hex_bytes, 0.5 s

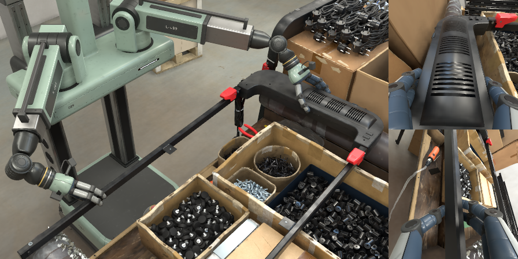R -307 1019 841, 82 58 -2, 50 -74 -45, 17, tips 0 -19 145, 12 17 146, -12 13 145. L 422 994 1272, 56 66 -50, -67 1 -74, 113, tips 0 64 146, 12 -65 147, -12 -67 147. Camera 1196, -1 66 75, 100 2 0

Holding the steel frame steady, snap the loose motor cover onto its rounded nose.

8038027FE8008017FFD1580074083780087C8198008438057EF7FA8188018007FF0BE800A147ED8006387E58006797C5
